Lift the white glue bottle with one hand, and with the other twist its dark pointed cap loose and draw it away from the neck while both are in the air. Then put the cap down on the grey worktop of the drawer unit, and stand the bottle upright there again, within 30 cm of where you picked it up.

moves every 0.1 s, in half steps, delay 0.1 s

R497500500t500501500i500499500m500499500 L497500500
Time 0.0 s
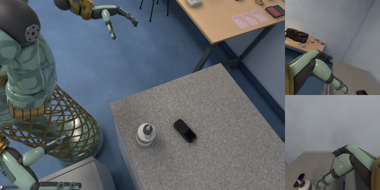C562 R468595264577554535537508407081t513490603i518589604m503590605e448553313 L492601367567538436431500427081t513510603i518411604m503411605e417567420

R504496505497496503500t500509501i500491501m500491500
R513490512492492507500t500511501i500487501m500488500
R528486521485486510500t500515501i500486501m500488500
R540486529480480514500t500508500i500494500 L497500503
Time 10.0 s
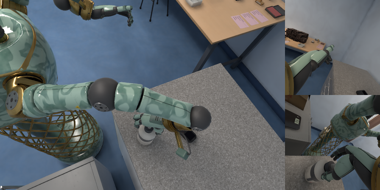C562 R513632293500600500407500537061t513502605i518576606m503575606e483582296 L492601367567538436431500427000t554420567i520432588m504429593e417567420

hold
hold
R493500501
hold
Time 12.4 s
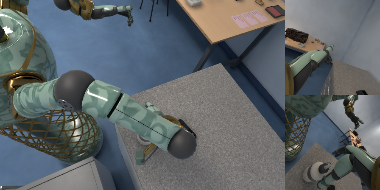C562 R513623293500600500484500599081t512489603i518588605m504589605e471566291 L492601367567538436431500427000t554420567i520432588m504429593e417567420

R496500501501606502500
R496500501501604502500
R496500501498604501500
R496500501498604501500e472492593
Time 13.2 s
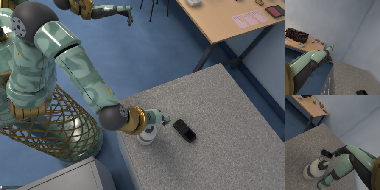C562 R512623293500600500597500524081t512489603i518588605m504589605e454556318 L491601367567538436431500427000t554420567i520432588m504429593e417567420

R496514483524506500500 L505504496496510498500
R496516477531504500500 L507506496496514498500
R495518475534504500500 L509508498496514498500
R493520477535506501500 L507508499496514498500
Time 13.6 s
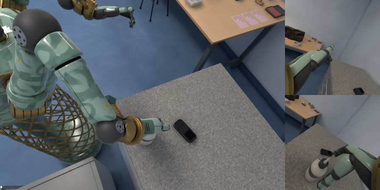C562 R512625290500598518599497515081t512489603i518588605m504589605e457555309 L493602367562536430426499433000t554420567i520432588m504429593e418570423

R493522477535506501500e533520440 L508508501495514497500
R493520477534506500500e531526441 L508510501495514497500
R493522477534506500500e523526435 L508510501496514498500
R493522477536506498500 L507510499496514498500
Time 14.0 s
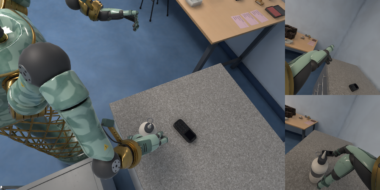C562 R511630285501590544599494509081t512489603i518588605m504589605e463559294 L495604366555532423419498441000t554420567i520432588m504429593e419576426

R493522477534506500500 L507508499493514498500
R493522480534506500500e521540445 L509508498493516498500
R493522482534508500500e525546452 L509510498496516498500
R494524484534508500500e518548450 L507512499496514498500
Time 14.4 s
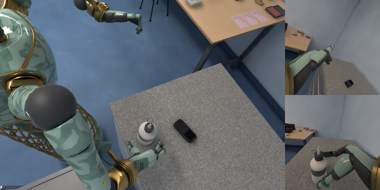C562 R511635281504575566600492502081t512489603i518588605m504589605e466566280 L498606365546528416413497451000t554420567i520432588m504429593e420581429

R495524485534506500500 L507510499496514498500
R495522488534506500500 L506510498496514498500
R494522490534506500500 L506510495495514497500
R495522491535506501500 L507510496495514497500
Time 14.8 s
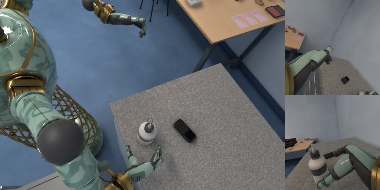C562 R510639278508555583600493495081t512489603i518588605m504589605e468576269 L500608364537525410408496461000t554420567i520432588m504429593e422587431

R496520495535506501500 L506510498496514498500
R497518500534508500500 L506510498496514498500
R497518503534508500500 L505510496495514497500
R498518507534506500500 L505510496495514497500
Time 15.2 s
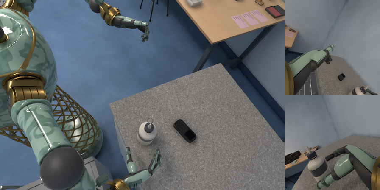C562 R510643277513530594599495488081t512489603i518588605m504589605e467587260 L501610363527522406404497472000t554420567i520432588m504429593e425593431

R498516510531506500500 L503508497496512498500
R498512510527506501500 L502508496494512500500
R498508510521504500500 L499506496496510498500
R498506510516502500500 L499504498499506498500
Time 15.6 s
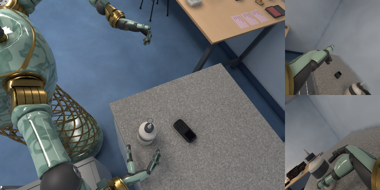C562 R511646278517509598599498483081t512489603i518588605m504589605e464597254 L503612362519518403402497480000t554420567i520432588m504429593e427599431

hold
hold
hold
R496498501500500500500
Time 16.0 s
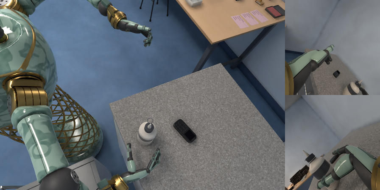C562 R511647280518500598598500482081t512489603i518588605m504589605e463600253 L503613361515517403401497485000t554420567i520432588m504429593e427600431

hold
L493500501
hold
L496498501
R497498503
hold
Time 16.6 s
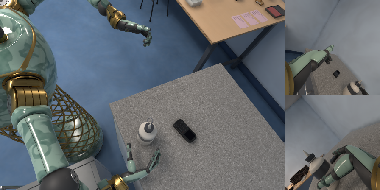C562 R511647280518500598598500482081t512489603i518588605m504589605e463600253 L502613361515517403401497484000t554420567i520432588m504429593e427600431

hold
L496500501
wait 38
R500498521t500506502i500496501m500495500
R505498543
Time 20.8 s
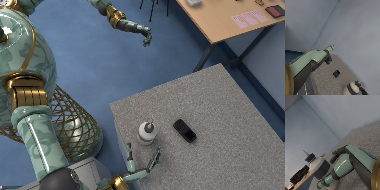C562 R511647280518500598598500482081t512489603i518588605m504589605e463600253 L502613361515517403401497484000t554420567i520432588m504429593e427600431

R508498559t500505501i500497500
R509498566t500507501m500501500
R508498562t500501500m500499500
R505498551t500504501i500503499m500498500
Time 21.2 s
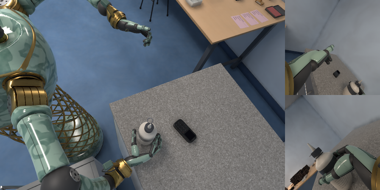C562 R514647293518500598598500482073t513497605i517580607m504585605e463600253 L502613362515517403401497484000t554420567i520432588m504429593e427600431

R503498537t500505501i500501500m500496500e491516492
R500498524t500507501i501500500
R498498513t500507501i500499500m500497500
Rt500506500i500497500m500497500
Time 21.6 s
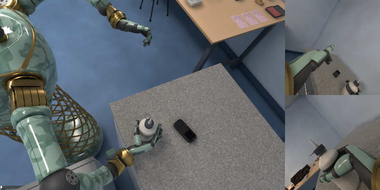C562 R515647300518500598598500482067t513502606i518581607m504582605e462602252 L502612361515517403401497484000t554420567i520432588m504429593e427600431

Rt500507500i500497500m500497500
Rt500505500
Rt500501500
Rt500498499i500501499
R497498500t500496499i500502499
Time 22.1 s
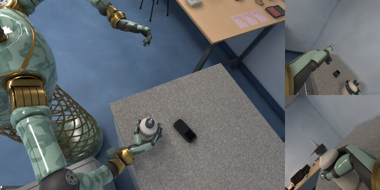C562 R515647300518500598598500482059t513507606i518578607m504579605e462602252 L502613361515517403401497484000t554420567i520432588m504429593e427600431

R499498498
Rt500490499i500504499m500504500
Ri500504500m500505500
hold
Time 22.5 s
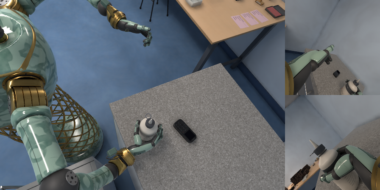C562 R515647300518500598598500482068t513500605i518581606m504580605e462602252 L502613361515517403401497484000t554420567i520432588m504429593e427600431

hold
hold
R500498516t500504500i500497500m500496500
R503496529t500505500
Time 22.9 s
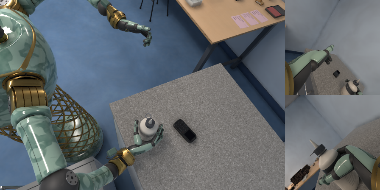C562 R515647301518500598598500482075t513496604i518584606m504583605e462602252 L502613361515517403401497484000t554420567i520432588m504429593e427600431

R501496523t500505500i500497499m500495500
R499498511t500505500i500497500m500495500
Rt500505500i500502500m500495500
Rt500499500m500495500
